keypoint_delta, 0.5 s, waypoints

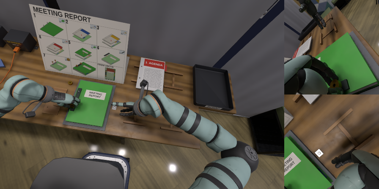R -34 561 190, -93 34 12, 34 94 -4, 81, tips 13 -10 103, 18 89 104, 3 90 105. L -249 632 217, 0 100 0, -98 0 -20, 13, tips 13 -27 104, 18 -52 105, 3 -53 105. Base. Camera 679, 11 90 42, 99 -12 0

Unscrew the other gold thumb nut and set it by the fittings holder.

R500500501500501499500501499t500500500i500500500m500500500 L500500501517499496486499504t501484494i499510496m501507497 B500500500
